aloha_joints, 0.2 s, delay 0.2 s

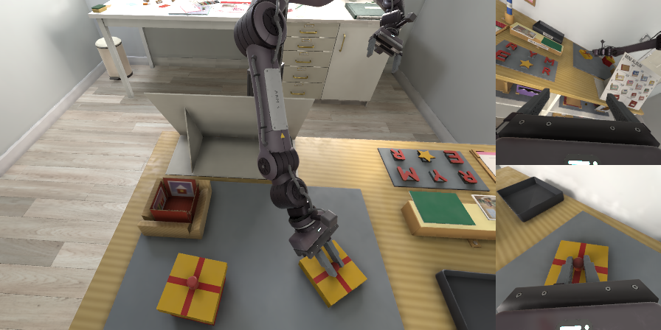R joints 18 63 -67 40 13 16 -87, 472 -687 53, 75 -17 -64, -22 -98 0, 20. L joints -7 57 -27 120 -38 11 -124, 350 53 234, 19 -90 -39, -83 -36 43, 110. Torso joints 890. Base. Camera 412 -973 631, -37 57 -74, 84 54 0
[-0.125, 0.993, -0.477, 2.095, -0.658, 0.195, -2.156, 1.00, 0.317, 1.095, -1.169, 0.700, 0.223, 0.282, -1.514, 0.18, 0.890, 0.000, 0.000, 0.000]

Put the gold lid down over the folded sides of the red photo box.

[-0.127, 0.993, -0.476, 2.095, -0.658, 0.195, -2.156, 1.00, 0.287, 1.149, -1.160, 0.788, 0.223, 0.221, -1.486, 0.13, 0.890, 0.000, 0.000, 0.000]
